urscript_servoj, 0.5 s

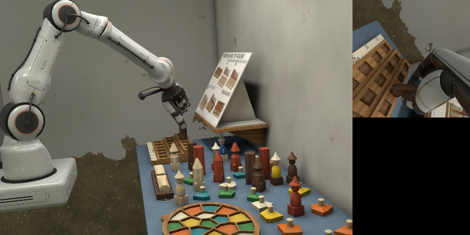R joints -28 22 103 46 33 -123, 610 378 110, 41 0 -91, -2 100 -1, 12, tips 22 42 176, 22 87 177, 9 64 88, -15 61 79, -31 59 72. Torso joints 461. Base. Camera 398 -1310 433, 11 98 -17, 99 -12 -8
servoj([-0.4822, 0.3834, 1.8036, 0.8081, 0.5728, -2.1510])
rq_move(232)
set_thumb([0.022, 0.042, 0.176])
set_index([0.022, 0.087, 0.177])
set_middle([0.009, 0.064, 0.088])
set_ring([-0.015, 0.061, 0.079])
set_little([-0.031, 0.059, 0.072])
set_torso([0.461])
set_base([0.000, 0.000, 0.0000])

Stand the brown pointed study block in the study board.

servoj([-0.4826, 0.3888, 1.8088, 0.8284, 0.5645, -2.1691])
rq_move(255)
set_thumb([0.023, 0.059, 0.172])
set_index([0.024, 0.071, 0.173])
set_middle([0.009, 0.064, 0.089])
set_ring([-0.014, 0.061, 0.079])
set_little([-0.030, 0.059, 0.073])
set_base([0.000, 0.000, -0.0004])
